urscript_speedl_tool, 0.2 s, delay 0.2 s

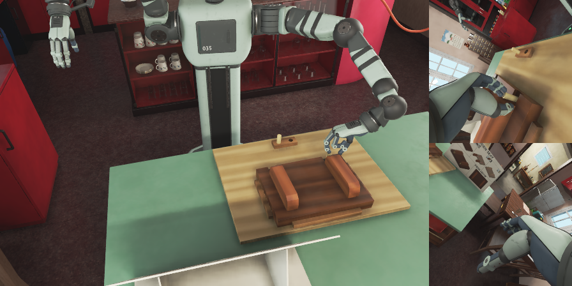R -454 440 931, 0 100 0, 2 0 -100, 81, tips 13 -10 103, 18 89 104, 3 90 105, -11 90 102. L 338 713 767, -24 96 -16, 97 23 -8, 24, tips 13 -21 105, 20 -58 105, 5 -58 105, -8 -34 55. Base. Camera 798, -3 65 76, 100 5 0

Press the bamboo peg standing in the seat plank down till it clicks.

speedl(in_tool([-0.002, -0.001, 0.000, 0.00, 0.00, 0.00]), a=5) # right
rq_move(0) # right
set_thumb([0.000, 0.000, 0.000]) # right
set_index([0.000, 0.000, 0.000]) # right
set_middle([0.000, 0.000, 0.000]) # right
set_ring([0.000, 0.000, 0.000]) # right
speedl(in_tool([0.011, 0.007, 0.035, 0.00, -0.02, -0.03]), a=5) # left
rq_move(178) # left
set_thumb([0.000, 0.000, 0.000]) # left
set_index([0.000, 0.000, 0.000]) # left
set_middle([0.000, 0.000, 0.000]) # left
set_ring([0.000, 0.000, 0.000]) # left
set_base([0.000, 0.000, 0.00])
